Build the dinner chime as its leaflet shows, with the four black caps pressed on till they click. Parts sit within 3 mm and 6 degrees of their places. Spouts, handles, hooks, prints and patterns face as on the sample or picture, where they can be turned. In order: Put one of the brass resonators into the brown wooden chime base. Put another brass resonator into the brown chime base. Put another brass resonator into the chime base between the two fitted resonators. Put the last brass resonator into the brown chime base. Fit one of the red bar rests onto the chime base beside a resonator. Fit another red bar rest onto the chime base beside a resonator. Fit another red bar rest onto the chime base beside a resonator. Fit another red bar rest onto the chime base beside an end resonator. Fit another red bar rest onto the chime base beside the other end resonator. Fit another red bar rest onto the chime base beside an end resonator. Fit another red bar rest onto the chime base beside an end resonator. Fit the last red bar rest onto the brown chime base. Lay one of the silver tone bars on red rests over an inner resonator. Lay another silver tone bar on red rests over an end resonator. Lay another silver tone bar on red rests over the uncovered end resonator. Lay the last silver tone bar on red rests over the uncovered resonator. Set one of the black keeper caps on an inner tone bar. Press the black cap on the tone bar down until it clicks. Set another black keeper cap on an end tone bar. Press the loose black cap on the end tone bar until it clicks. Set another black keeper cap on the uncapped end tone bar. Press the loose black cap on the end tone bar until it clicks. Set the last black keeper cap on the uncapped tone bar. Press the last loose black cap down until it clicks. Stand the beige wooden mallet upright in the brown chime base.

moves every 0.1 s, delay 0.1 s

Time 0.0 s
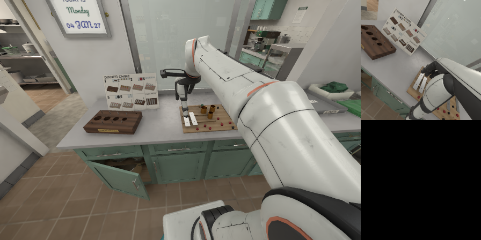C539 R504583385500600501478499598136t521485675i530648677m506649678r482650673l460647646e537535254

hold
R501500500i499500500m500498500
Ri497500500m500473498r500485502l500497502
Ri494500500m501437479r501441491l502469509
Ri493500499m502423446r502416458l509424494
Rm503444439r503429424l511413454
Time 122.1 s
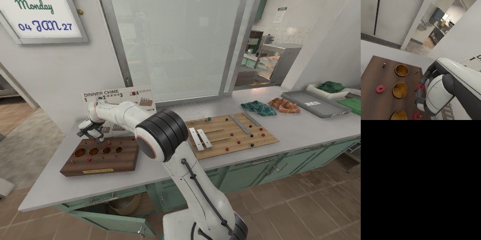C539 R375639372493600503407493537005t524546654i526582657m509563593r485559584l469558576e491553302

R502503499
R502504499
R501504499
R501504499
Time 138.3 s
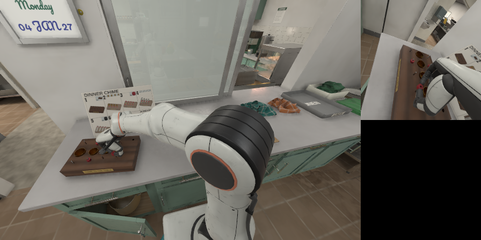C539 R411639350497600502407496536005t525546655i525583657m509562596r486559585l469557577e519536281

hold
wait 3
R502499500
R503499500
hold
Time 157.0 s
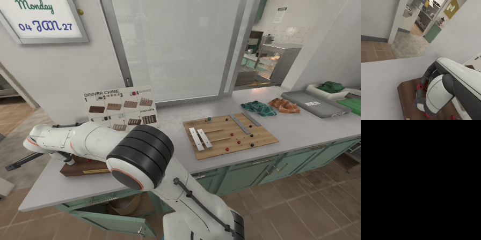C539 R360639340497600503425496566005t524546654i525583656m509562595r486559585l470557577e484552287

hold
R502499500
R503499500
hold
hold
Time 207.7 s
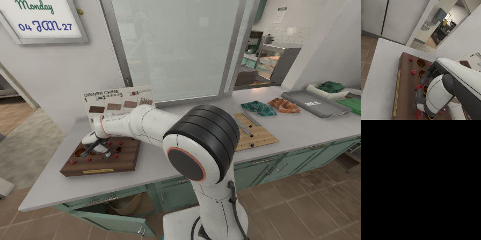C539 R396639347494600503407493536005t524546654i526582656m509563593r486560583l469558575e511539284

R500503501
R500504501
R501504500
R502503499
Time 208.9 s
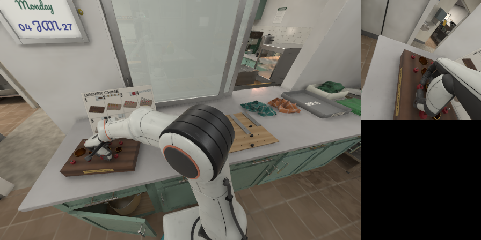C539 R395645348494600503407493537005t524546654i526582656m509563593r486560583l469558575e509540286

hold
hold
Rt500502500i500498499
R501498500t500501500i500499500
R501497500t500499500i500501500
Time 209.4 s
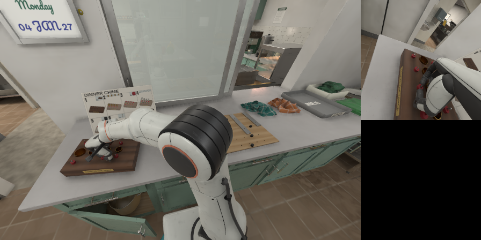C539 R396646348494600503407493536005t524546654i526582656m509563593r486560583l469558575e509540286

R501496499t500499500i500501500
R501492499t500498500i500502500
R503488500t500497500i500503500
R511482504t500494500i499507500m500500502r500499502l500499501
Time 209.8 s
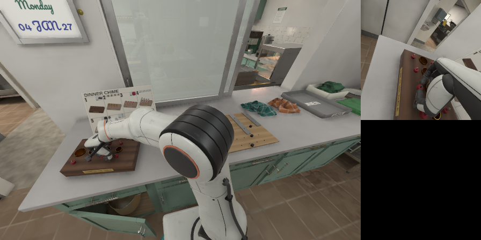C539 R396644348494600503407493536008t524544654i526584657m509563593r486560583l469558575e510539285

R521478508500501500500t499490500i498513499m500499506r500498506l501498504
R534478513500503500500t498487505i498515500m499499508r500498507l501498504
R543483516500506500500t499492503m499499508r500499506l501498504
R547485518500510499500t499497500m500500506r500499504l501499504
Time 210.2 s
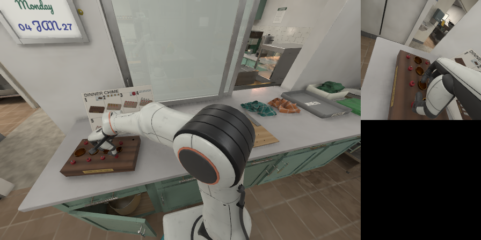C539 R407635352493600503409493540027t523532657i524598656m509562600r486558589l470556579e520536281

R548486518499513499500r499500503
R548487518499514499500m500500502r499500503l500500503
R549487518500515499500
R549487518500515498500r500500501l500500502
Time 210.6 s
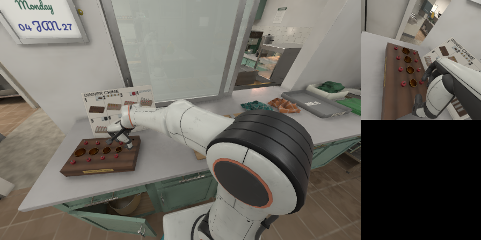C539 R427629360493600504418492557029t523531655i523601657m509562605r486557593l470555583e531534272

R549487519500515498500
R549488519500515498500
R549490519500515498500
R550491520500516499500
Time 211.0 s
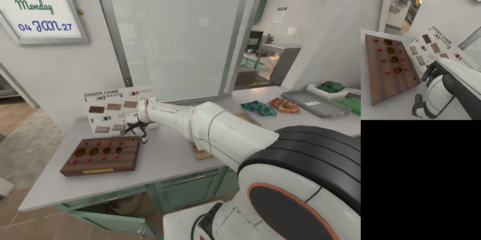C539 R448624369494600505433493574029t523531655i523601657m509562605r486557594l470555585e537534264

R550492519500515499500
R551493520500515498500
R550496520499515498500
R551498520499515498500
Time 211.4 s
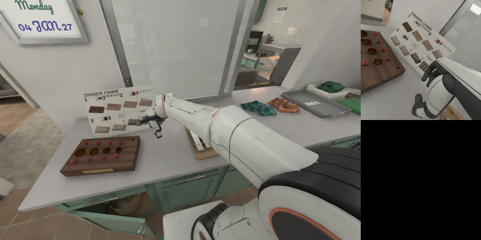C539 R469621378495600505452493587029t523531655i523601657m509562605r486557594l470555585e539535259

R551499520500516498500
R549499519500515498500
R550500519500515498500
R551500520500515498500
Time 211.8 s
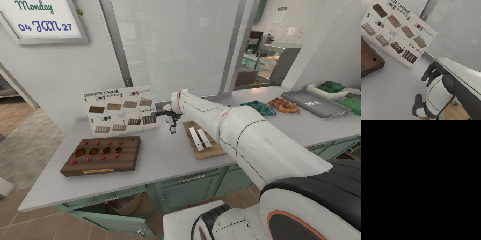C539 R491620386497600505473495596029t523531655i523601657m509562605r486557594l470555585e537535257

R550500520500515499500
R550500520500516499500
R551500520500516498500
R551500521500516498500
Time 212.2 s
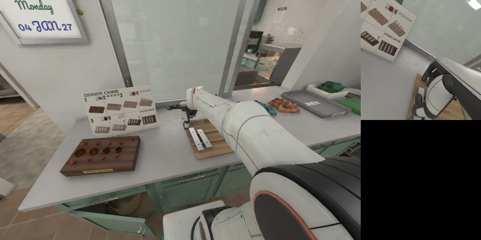C539 R513620395497600504496495600029t523531655i523601657m509562605r486557594l470555585e535535261

R550501520500515498500
R551500520501515498500
R550500519501515498500
R550500520500516498500
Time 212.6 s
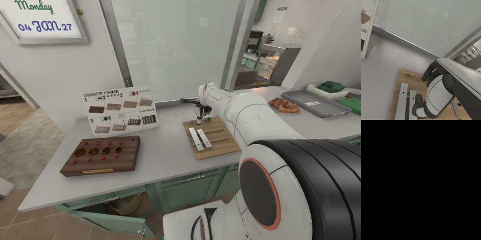C539 R535620404499600505518496598029t523531655i523601657m509562605r486557594l470555585e534534268

R549500520500516499500
R550500520500515499500
R551501520500515498500
R549502519500515498500
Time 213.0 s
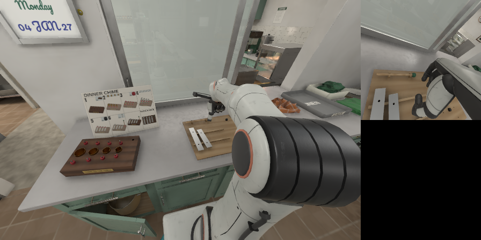C539 R557620412499600504541497591029t523531655i523601657m509562605r486557594l470555585e535535280

R549503519500515498500
R549505520500516499500
R549507520500516499500
R548509519501515498500
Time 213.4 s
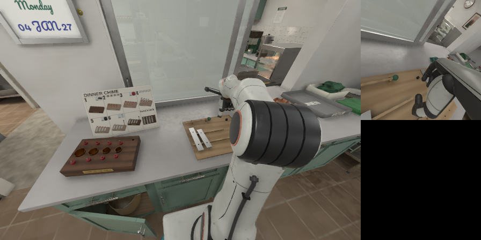C539 R578622421500600503561498579029t523531655i523601657m509562605r486557594l470555585e540538294

R548511519501515498500
R547514519500515498500
R547517519500515498500
R547518518500515498500
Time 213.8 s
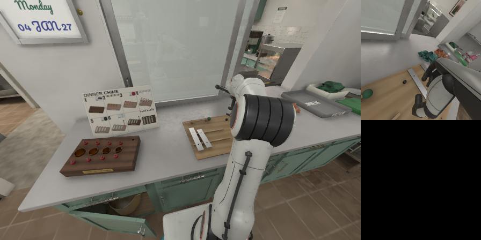C539 R599627430501600502577498564029t523531655i523601657m509562605r486557594l470555585e547545309

R546519517500515499500
R545520518501515499500
R545521518501515498500
R546521518500515498500
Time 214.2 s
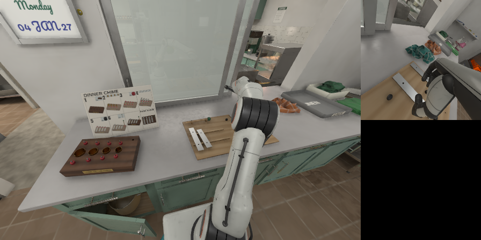C539 R619636438501600501590498545029t523531655i523601657m509562605r486557594l470555585e555558324

R545521518500513499500
R543522517501508499500
R541523516501504498500
R532521512
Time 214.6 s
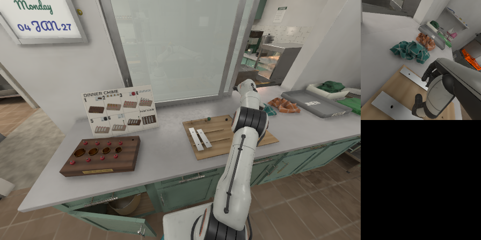C539 R639645445502600500596498530029t523531655i523601657m509562605r486557594l470555585e566578338

R522517508
R511512505501500499500
R503507502
R500502500
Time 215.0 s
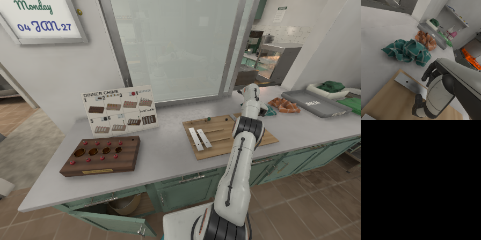C539 R647652449502600500596498529029t523531655i523601657m509562605r486557594l470555585e569588341

R499500499
hold
hold
hold
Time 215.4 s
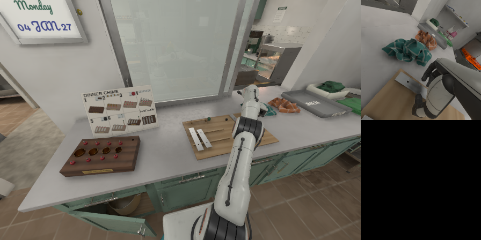C539 R647653449503600501596497529029t523531655i523601657m509562605r486557594l470555585e569587341

hold
R498498499
R497498498
R498498498
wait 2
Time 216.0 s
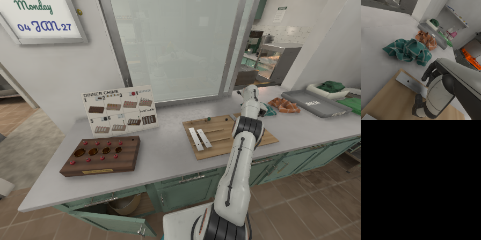C539 R647653449503600501596497529029t523531655i523601657m509562605r486557594l470555585e569586341

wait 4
R499501499
R499504499
R499508499500501500500
R499511499
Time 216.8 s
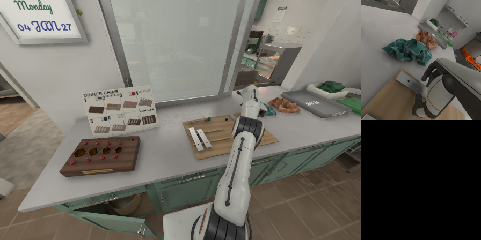C539 R647654449503600501596497529029t523531655i523601657m509562605r486557594l470555585e569587341

R499509499
R500506499
Ri500501501
Rt501500501
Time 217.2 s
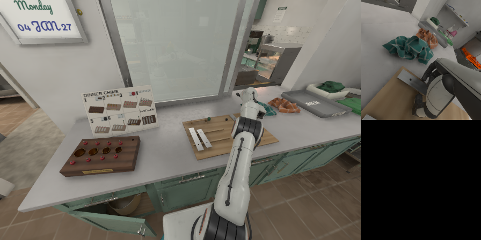C539 R647657449503600501596497528029t522531655i523601656m509562605r486557594l470555585e569588342

hold
R499503498i499502501
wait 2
Rt501503500i500498500
Rt501505500i500496500
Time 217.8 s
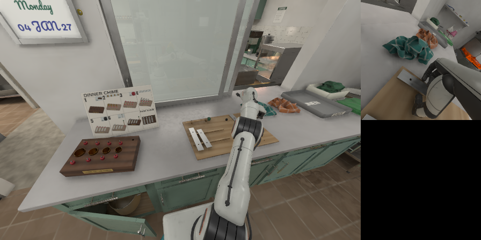C539 R647657449503600501596497528029t523532655i523601657m509562605r486557594l470555585e569588342

hold
Rt501506500i501495500
Ri501495500
Ri501495500
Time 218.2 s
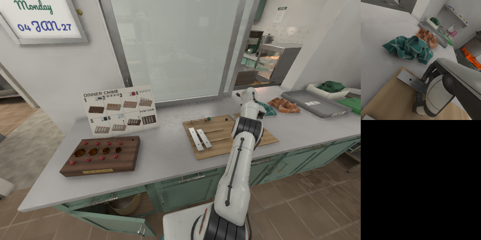C539 R647657449503600501596497528020t524538655i524596656m509562605r486557594l470555585e569588342

Ri500495500
Rt500498500i499500500
Rt501506497i501493497m500500498r500500498l501501498
Rt502516494i503485493m500499495r500500496l501501496
Rt503522491i504479490r500500496
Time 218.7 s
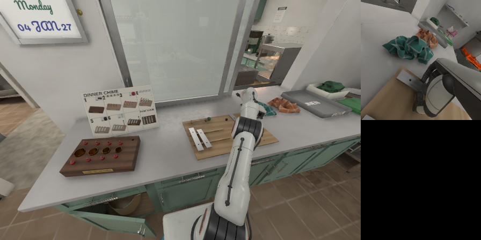C539 R647658449503600501596497528017t524539654i524593655m509562604r486557593l470556584e569588342

Rt502521492m500500495r500500496l501501496
Rt503523492i504479491m500500495r500500496l501501496
Rr500501496
Rm500500496r500501496l500501497
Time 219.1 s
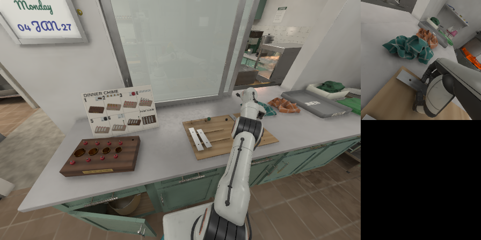C539 R647658449503600501596497528016t524540654i526592656m509561597r486557587l470557578e569588342

R499501499t502522491i503478490m500500496r500501496l500501497
R499498499
R499494499m500501496r500501496l500501497
R499490499
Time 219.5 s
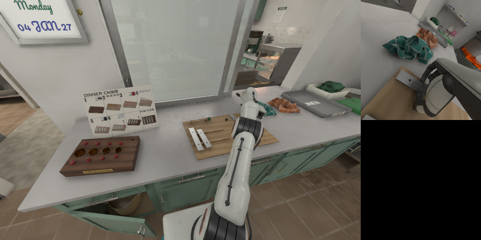C539 R647657449503600501596497528015t524540655i526592656m509561593r486558583l470558575e569588341

R499486499
R499486498m500502498r499502498l500501499
R496485497
R484483493
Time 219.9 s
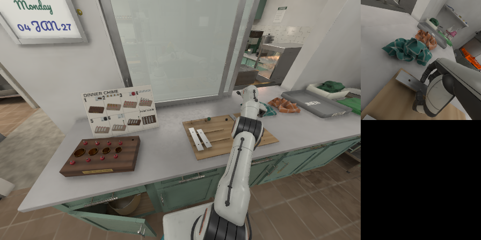C539 R646653449503600501596497528016t524540655i526592656m509563590r486560580l469559573e569586341

R470480489500499500500
R459477485500496500500
R455477483500492500500
R452477482500486500500
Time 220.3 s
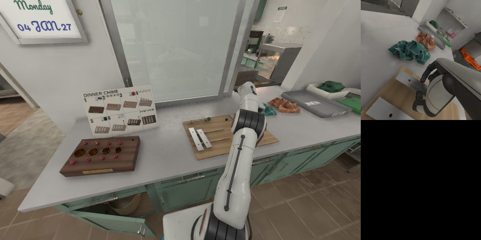C539 R633645444503600501595497532017t524540655i526592656m509564589r486560580l469560572e559566331

R453478482499483500500
R453478482499482501500
R453478482499481501500
R453478482500481501500
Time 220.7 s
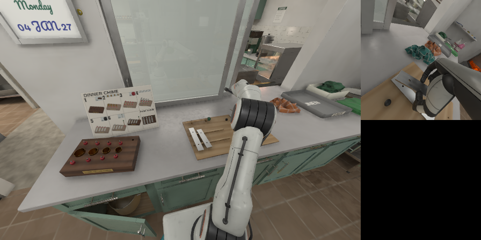C539 R612635436504600502583496555017t524540655i527592656m509564589r486560580l469560572e550550316

R452479483500481502500
R453481483499482502500
R452483483499482501500
R450485482499481501500
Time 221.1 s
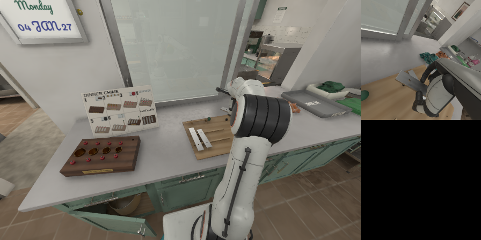C539 R592628429503600502564496576017t524540655i527592656m509564589r486560580l469560572e543541301

R450487481500481502500t503523490i502479489r500501499
R451491482500481502500
R451493482499481501500
R450495482499481501500
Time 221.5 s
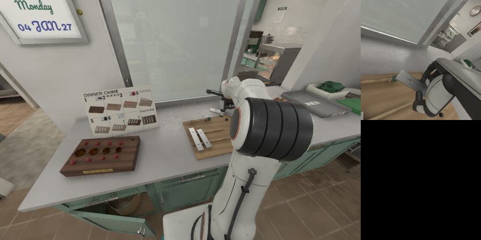C539 R570623421503600503540496592017t525540655i525592656m509564589r486561579l469560572e537536287

R449496483500481502500
R449498482499481502500
R450498483499482502500
R449498483499481502500
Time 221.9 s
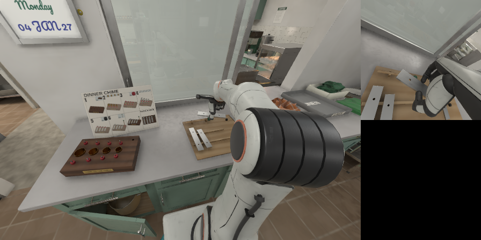C539 R548623413502600503513497599017t525540655i525592656m509564589r486561579l469560572e535535277

R449498482500481502500
R450498483500481502500
R449498483499481501500
R449499483499481501500
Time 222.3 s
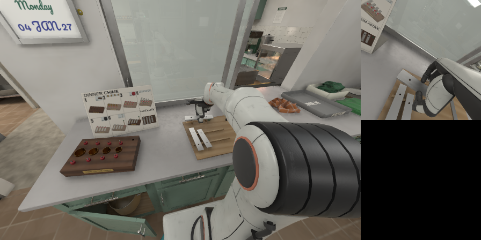C539 R525622405502600504484497599017t525540655i525592656m509564589r486561579l469560572e534534271

R449499483499481502500
R450498483499481502500
R449498483499481502500
R449498483500481502500
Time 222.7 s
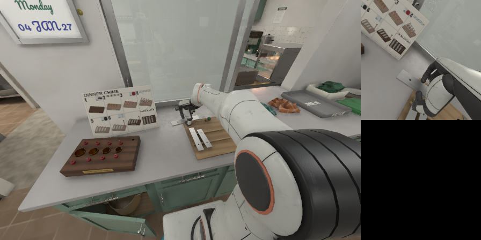C539 R503623397501600503457498590017t525540655i525592656m509564589r486561579l469560572e534534268

R449498483500481502500
R449498483499481502500
R449499483499481502500
R449500483499481502500
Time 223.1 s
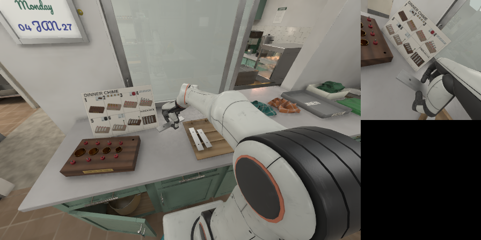C539 R481623389500600503433498575017t525540655i525592656m509564589r486561579l469560572e533534270

R449500483499481502500
R449500483499481502500
R448501482500481502500
R449502483500481502500
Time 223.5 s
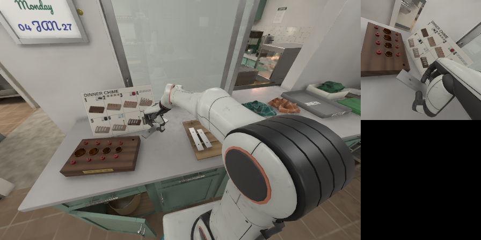C539 R459623381500600502415499553017t525540655i525592656m509564589r486561579l469560572e530535276

R450503483499482502500
R449504483499481502500
R449504483499481502500
R448505483500481502500
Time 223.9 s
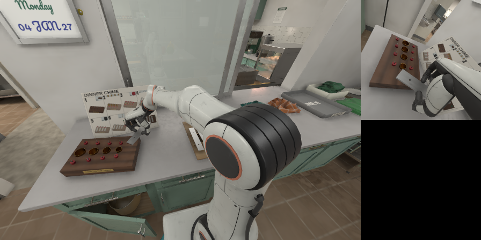C539 R437625373499600501404499527017t525540655i525592656m509564589r486561579l469560572e523537285

R450505483500482502500
R449506482499482502500t501523489i504479490
R450506483499483502500
R450508483500488502500
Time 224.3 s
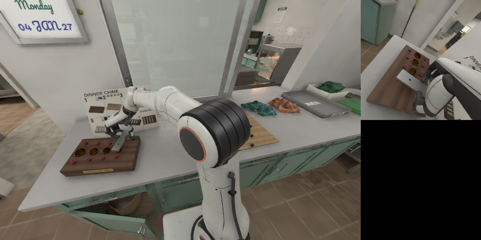C539 R415629365499600501400499500017t525540655i525592656m509564589r486561579l469560572e511541295

R453509484500494502500
R461510486500497502500
R472510491
R485508495
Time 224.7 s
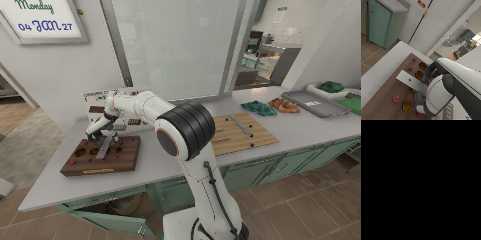C539 R397633358499600501401499490017t524540655i525592656m509564589r486561579l469560572e502546298

R495506498
hold
hold
hold
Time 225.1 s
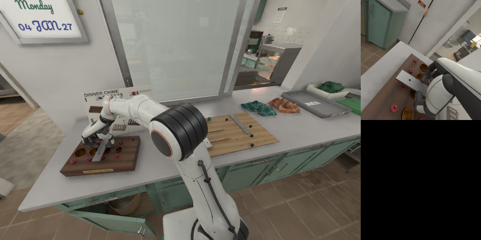C539 R394636358498600501401498490017t524540655i525592656m509564589r486561579l469560572e501546299

hold
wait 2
R502499500
hold
hold
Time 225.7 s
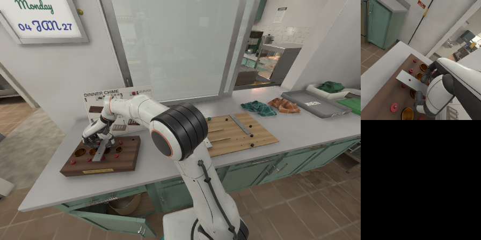C539 R394636358498600501401498490017t524540655i525592656m509564589r486561579l469560572e501546299

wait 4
R502499499500500499500
R503500500499501498500
R502502500498501498500
R502502500
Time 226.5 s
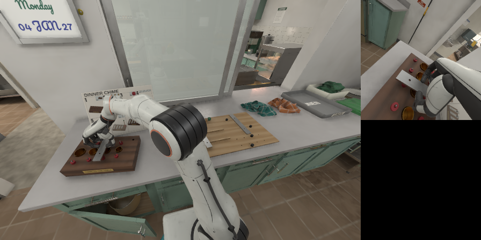C539 R394637358500600499400500491017t524540655i525592656m509564589r486561579l469560572e501547299

R502502499499500499500
R502501499
R501502499
R501502499
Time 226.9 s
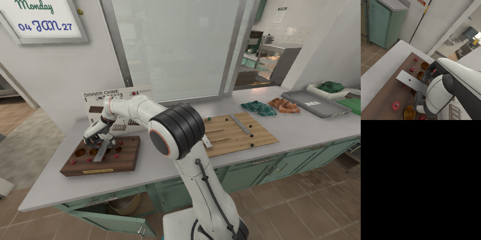C539 R395638358501600498400501491017t524540655i525592656m509564589r486561579l469560572e500547300

R502502499
R502503499
R501503499
R501503499
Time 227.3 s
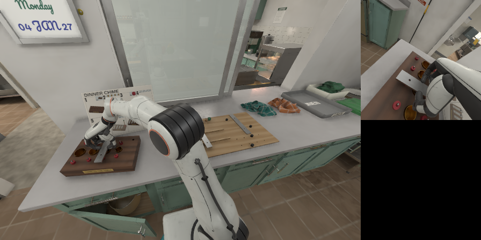C539 R395640358501600498400501491017t524540655i525592656m509564589r486561579l469560572e500548300

R501503499
R502503500
R502503500
R501503499
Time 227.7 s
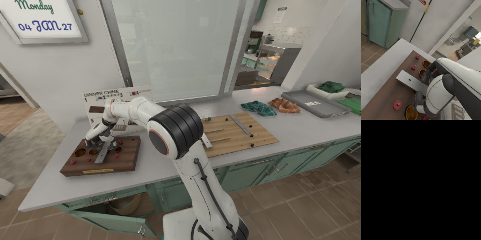C539 R395642358501600498400501491017t524540655i525592656m509564589r486561579l469560572e500548301

R501502499
hold
hold
hold
Rt501513495i502488495
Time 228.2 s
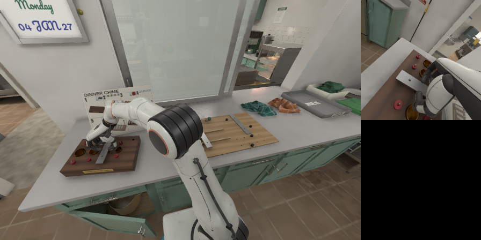C539 R395643358501600498400501491017t524540655i525592656m509564589r486561579l469560572e499548301

R501498499t500501500i500499500
Rt500499500i500501500
R501498499t500498500i500502500
R501498499t500497500i500502500
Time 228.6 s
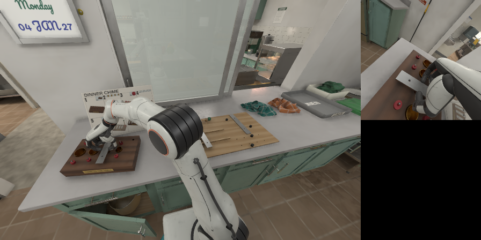C539 R395643358501600498400501491019t524538655i525594657m509564589r486561579l469560572e499548301

R501497499t500497500i500503500
R501493500t499493501i499508500m500499505r500499502l500499502
R503487500t499494500i498507500m500498510r500497509l501497507
R511480503t499496500m500497511r500499507l501498505
